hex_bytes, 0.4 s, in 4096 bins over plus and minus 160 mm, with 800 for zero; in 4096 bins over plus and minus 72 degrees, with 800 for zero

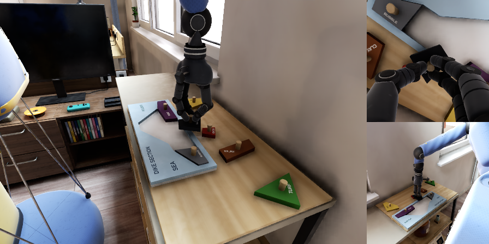R 33 297 557, 0 100 0, -81 0 59, 2, tips 0 -12 177, 15 13 179, -15 12 178. Camera 388, 1 50 86, 100 -1 0

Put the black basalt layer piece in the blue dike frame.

A917C08668027FF5BEFF1800800800800800800800800800
